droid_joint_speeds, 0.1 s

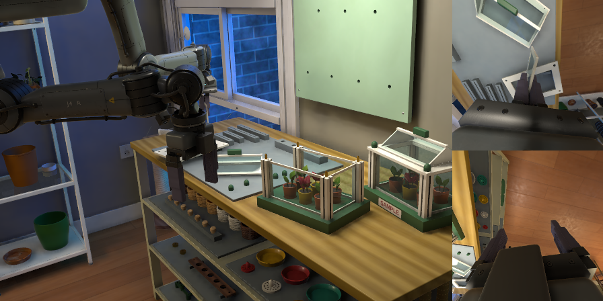R joints 16 -10 -30 79 -2 -98 34, 463 22 254, 0 0 -100, 0 -100 0, 94. L joints -2 7 95 86 19 -93 22, -32 671 199, 0 0 -100, -68 -73 0, 7. Torso joints 731. Base. Camera 1090 -683 643, -58 75 -32, 81 59 -7

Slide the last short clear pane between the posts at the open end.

[0.00, 0.00, 0.00, 0.00, 0.00, 0.00, 0.00, 0.00, 0.01, -0.32, -0.55, 0.49, -0.06, -0.13, 0.00, 1.00, 0.000, 0.000, 0.000, 0.00]
